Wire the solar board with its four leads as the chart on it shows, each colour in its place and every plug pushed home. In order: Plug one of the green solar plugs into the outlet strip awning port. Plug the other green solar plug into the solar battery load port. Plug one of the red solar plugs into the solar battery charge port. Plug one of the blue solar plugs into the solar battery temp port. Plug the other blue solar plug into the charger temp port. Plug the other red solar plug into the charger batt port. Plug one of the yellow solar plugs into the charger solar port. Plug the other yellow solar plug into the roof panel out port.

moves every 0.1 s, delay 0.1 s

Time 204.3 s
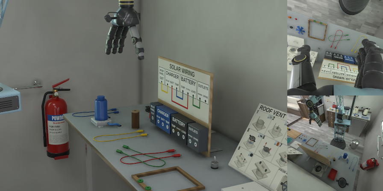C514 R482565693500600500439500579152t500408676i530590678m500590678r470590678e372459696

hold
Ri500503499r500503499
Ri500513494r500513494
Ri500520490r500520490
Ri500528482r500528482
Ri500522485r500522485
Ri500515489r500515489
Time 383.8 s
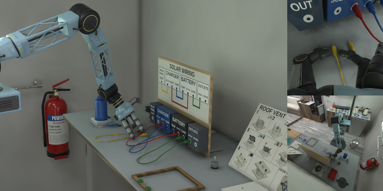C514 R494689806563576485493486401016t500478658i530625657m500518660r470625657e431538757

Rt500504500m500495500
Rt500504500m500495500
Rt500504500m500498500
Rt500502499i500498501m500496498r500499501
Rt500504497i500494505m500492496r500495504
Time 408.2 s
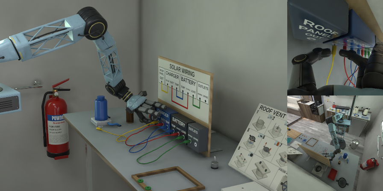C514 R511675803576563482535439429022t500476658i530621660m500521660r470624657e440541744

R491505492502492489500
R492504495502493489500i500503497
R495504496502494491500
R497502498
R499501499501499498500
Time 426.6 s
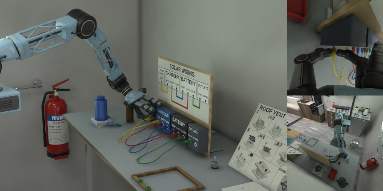C514 R506675820565569469533437430009t500481659i530619662m500513660r470622659e426544767

Rt500495499i500505496m500508500r500503497
Rt500497499r500500499
Ri500503497r500500499
Ri500502498r500503497
R498500498501498499500i500503497
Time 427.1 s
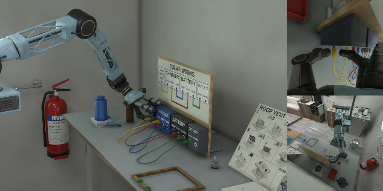C514 R506675820565569469533437430022t500476658i530622660m500521660r470620661e426544767

R495501497503496496500i500504496r500505496
R492502494506494493500t500501500r500505496
R490504493507492490500r500503497
R490504492508490489500i500503497r500500499
R489505492509490488500
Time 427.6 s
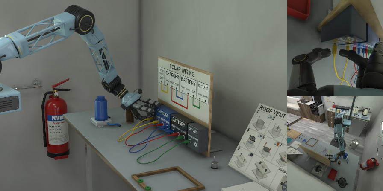C514 R503676818575563481534439428022t500476658i530621660m500522660r470624657e422538768

R492504493509491489500r500503497
R494505494507492491500
R498503497504495495500i500503497r500505496
R499501499r500505496
Rr500503497
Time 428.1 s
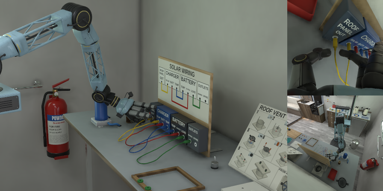C514 R500677815585553499535443426022t500477658i530620661m500522660r470624658e420536769

Ri500503497r500500499
Rt500501500i500505495m500498499
Rt500505500m500495499
Rm500495500
R501500500m500495500
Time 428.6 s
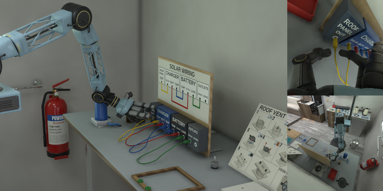C514 R500677816585553499535443426017t500479658i530619662m500519660r470620661e420536769

Rt500503500m500495500
R501499500t500503500m500495500
R501499501t500503500m500495500
R502499502t500504500m500495500
R504499502t500504500m500495500
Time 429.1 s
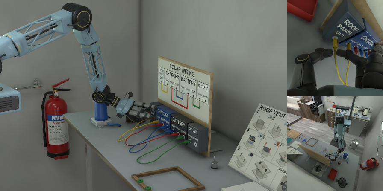C514 R501677816585553499535443426006t500483658i530619662m500512660r470619662e420536769

R505499502t500504500m500495500
R506499502t500499500m500499500
R508499503t500503498i500504497m500493496r500504497
R510499503t500508495i500501500m500486491r500500499
R511499504t500511494i500496503m500481488r500496503
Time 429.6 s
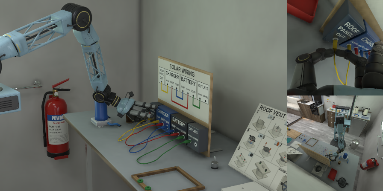C514 R501677817585553499535443426002t500485657i530620661m500510659r470620661e421537769

R511500503i500491507m500481489r500492506
R509499503i500491507r500492506
Ri500495504r500492506
Rr500492505
Ri500498501r500492505
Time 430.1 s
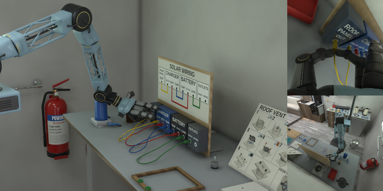C514 R502677817585553499535443426002t500485656i530610669m500510659r470611668e421537769

Rm500481489r500493504
R506500501t500506497i500504497m500488493r500501499
R504500500t500497500i500511492m500502498r500513491
R502500499t500491501i500512491m500511500r500516489
R501500499t500489502i500510492m500513501r500516489
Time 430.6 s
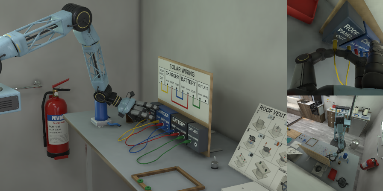C514 R502677817585553499535443426002t500485655i530614666m500510658r470611667e421537769

R500500499t500488503i500508493m500513502r500510492
Rt500493502m500506501
Rt500498501m500501501
Rm500499500r500503498
Rt500501500
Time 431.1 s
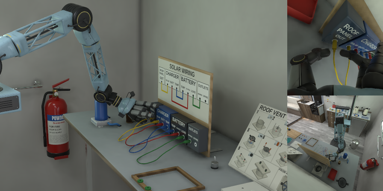C514 R503677817585553499535443426026t500474658i530624657m500523660r470622659e421537769

Rt500501500r500502498
R499499500t500499500m500502500
R494493502t500495500m500505500
R488486505t500492500m500509500
R479479505t500489501m500511501
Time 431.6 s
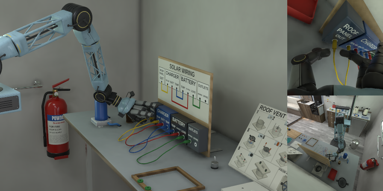C514 R501675817585553499535443426029t500473658i530624657m500525660r470625657e419534769

R473473505502501502500t500488506m500512506
R473462507506505509500t500488511m500510510
R476453511510509516500m500508509
R471455518512511520500t500495506
R461467525513511522500
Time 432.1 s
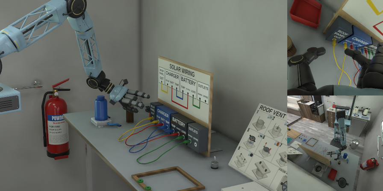C514 R488658821576565498536456418061t500457667i530624657m500541670r470625657e414514761

R456481532513511523500t500497502
R459493536513510523500t500500499
R473506538513509522500t500502498
R488516538512508519500t500502498
R499519531510506514500
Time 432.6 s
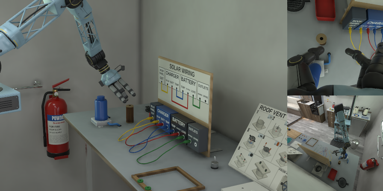C514 R469653838547588504530488405063t500456669i530624657m500542671r470625657e419513754

R504517522507504510500
R506512513504502506500
R507509507503501503500
R505506504
R504504501
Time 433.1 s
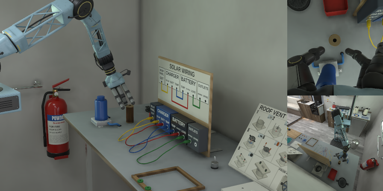C514 R470660847536593509525500403062t500456669i530624657m500542671r470625657e425521754

hold
hold
R500500500
hold
R501501500
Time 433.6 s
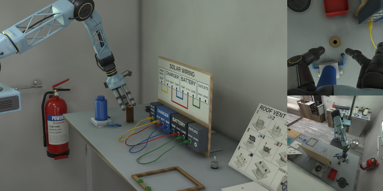C514 R471661847536593510525500403062t500456669i530624657m500542671r470625657e425522754

R504505501
R508510502
R512516503
R513518503
R510517502500499500500
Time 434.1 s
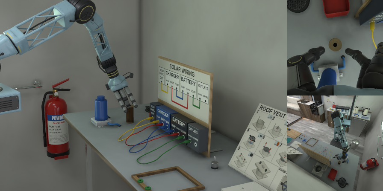C514 R474666848536593510525500403062t500456669i530624657m500542671r470625657e427528755

R507513502
R505509501500500500500
R503506501
R501504500
hold
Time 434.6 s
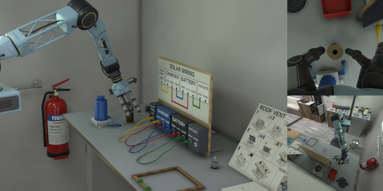C514 R478671849536593509526500403062t500456669i530624657m500542671r470625657e429533756

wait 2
Rt500503495m500496495
Rt500505492m500495492
Rm500495493
Rm500496493
Rt500501497m500495496
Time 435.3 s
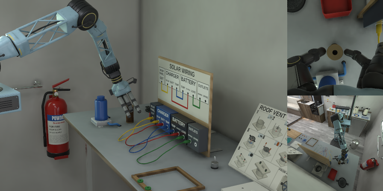C514 R478671849536593510526500403052t500461662i530624657m500536663r470625657e429533757

hold
Rt500501498m500496500
Rt500502499m500495500
Rt500504500m500495500
Rm500495500
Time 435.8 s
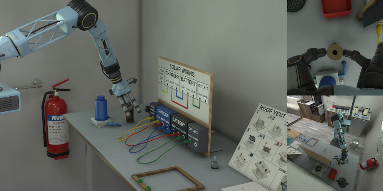C514 R478671849536593510526500403043t500463657i530624657m500530660r470625657e429533757

Rt500504500m500499500
Rt500500501i500499501m500497499r500499501
Rt500501500i500495504m500494497r500494505
Rt500502499i500493506m500491496r500493506
Rt500503499i500492506r500493506
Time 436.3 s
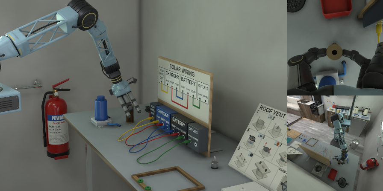C514 R478671849536593510526500403040t500465658i530622659m500528660r470622659e429533756

Rt500504498i500492506r500492506
Ri500492506m500493498r500492506
Ri500492505r500492506
Ri500492505r500492505
R500497499i500492505r500492505
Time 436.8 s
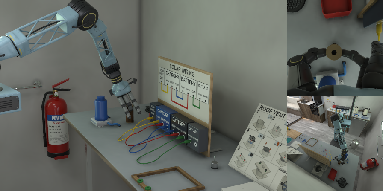C514 R478672849536593510526500403039t500465658i530610668m500527660r470611668e429533756

R501494497i500492505r500493504
R502491492i500492505r500492504
R504492486i500492504
R506494481r500494503
R507497476r500494503
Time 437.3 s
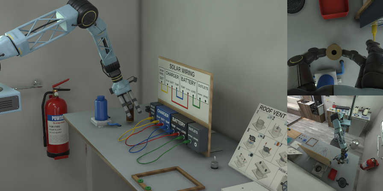C514 R479669845536593510526500403039t500465658i530598675m500527660r470600674e430528753

R508499472i500497501
R509500469
R509500471
R508500473
R506502479
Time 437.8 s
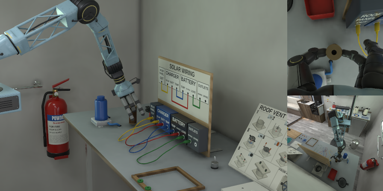C514 R483668831536593510526500403039t500465658i530595676m500527660r470595676e432523744

R505504484
R503506490
R502505495
R501504497
R500503498
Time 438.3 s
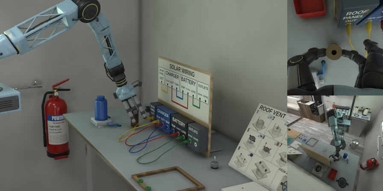C514 R485671825536593510526500403039t500465658i530594676m500527660r470595676e433523742

R500502499
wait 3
R500500500t500502499m500497499
R500501500t500500501m500499500
Rt500499500m500501500
Rt500499500
Rt500499500m500501500
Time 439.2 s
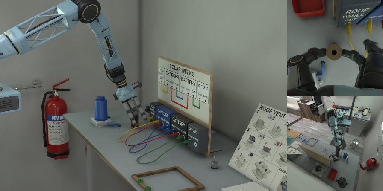C514 R485672825536593510526500403041t500464658i530594676m500528660r470595676e433524742

Rt500498500m500501500
Rt500494504i500502499m500505500r500502499
Rt500491509i500515492m500512506r500515492
Rt500492512i500517491m500512510r500522487
Rt500496508i500517490r500523485
Ri500515489m500503505r500515489
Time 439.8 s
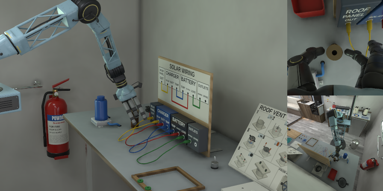C514 R485672825536593510526500403064t500455669i530610668m500541669r470614666e433524742

Rt500501500i500513490r500510492
Ri500510492
R500498500t500502497m500499499r500504497
R498492499t500500502i500503498m500503505
R496484498t500497506m500506508
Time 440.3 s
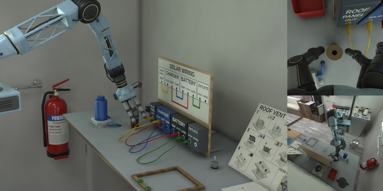C514 R485671825536593510526500403063t500455669i530624658m500542671r470625657e433523742

R492474496t500493506m500509507
R487467493t500493505
R480463488t500495502r500501499
R474462482e479459484
R470463477
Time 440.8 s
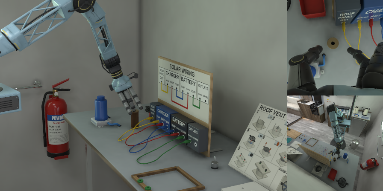C514 R477654820536593510526500403080t500447676i530624657m500550678r470623658e426507735

R469464474
R469468474r500502498
R472471476
R477477482
R483483486
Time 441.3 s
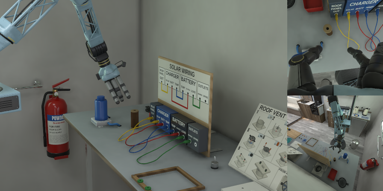C514 R463638807537592510526500403080t500447676i530624657m500550678r470623659e414489726

R489489491
R493492495
R495496496
R497497497
hold
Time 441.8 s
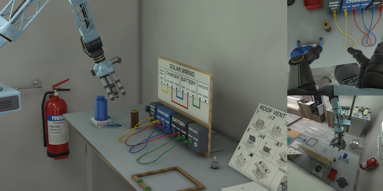C514 R459634804536593510526500403080t500447676i530624657m500550678r470623659e410485723

hold
hold
hold
hold
hold
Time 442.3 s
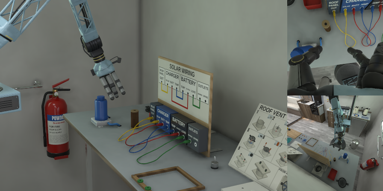C514 R459634804536593510526500403080t500447676i530624657m500550678r470623659e410484723

hold
hold
hold
hold
hold
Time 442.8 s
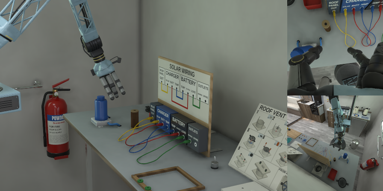C514 R459634804536593510526500403080t500447676i530624657m500550678r470623659e410484723

done
